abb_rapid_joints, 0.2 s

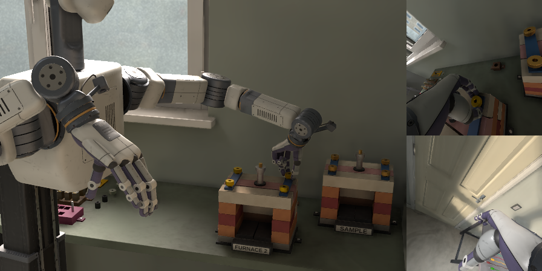R joints 99 89 -65 125 -92 88 -145, 420 -381 491, 0 0 -100, 100 0 0, 96, tips 15 -12 123, 21 106 124, 4 106 125, -13 107 122, -28 104 102. L joints 63 69 -73 80 62 -111 147, 443 579 206, 1 0 -100, 74 -67 0, 29, tips 15 -25 125, 23 -69 125, 7 -69 125, -10 -40 66, -22 -39 59. Torso joints 820. Base. Camera 929 -1181 896, -39 87 -30, 91 41 0
T_ROB_R: MoveAbsJ [99.2,89.2,-64.8,124.6,-91.8,88.1,-144.5], vmax, fine, tool0;
T_ROB_R: g_MoveTo 96.0;
T_ROB_R: Set_thumb [15.0,-12.0,123.1];
T_ROB_R: Set_index [21.1,105.7,124.2];
T_ROB_R: Set_middle [4.0,106.3,125.3];
T_ROB_R: Set_ring [-12.5,106.7,121.6];
T_ROB_R: Set_little [-28.1,104.4,102.2];
T_ROB_L: MoveAbsJ [62.6,69.1,-73.0,80.3,62.2,-110.9,146.7], vmax, fine, tool0;
T_ROB_L: g_MoveTo 29.2;
T_ROB_L: Set_thumb [14.8,-24.6,124.6];
T_ROB_L: Set_index [23.5,-68.7,125.1];
T_ROB_L: Set_middle [6.7,-69.1,125.3];
T_ROB_L: Set_ring [-9.5,-40.1,65.9];
T_ROB_L: Set_little [-21.6,-39.2,59.2];
Set_torso [819.5];
Set_base [0.0,0.0,0.0];

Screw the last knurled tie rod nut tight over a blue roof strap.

T_ROB_R: MoveAbsJ [99.2,89.3,-64.9,124.7,-91.8,88.0,-144.6], vmax, fine, tool0;
T_ROB_R: Set_thumb [14.9,-12.0,123.1];
T_ROB_L: MoveAbsJ [64.1,64.8,-72.5,69.2,69.6,-115.6,159.1], vmax, fine, tool0;
T_ROB_L: g_MoveTo 29.0;
T_ROB_L: Set_thumb [14.9,-24.5,124.6];
T_ROB_L: Set_ring [-9.5,-40.3,66.0];
T_ROB_L: Set_little [-21.5,-39.1,59.3];
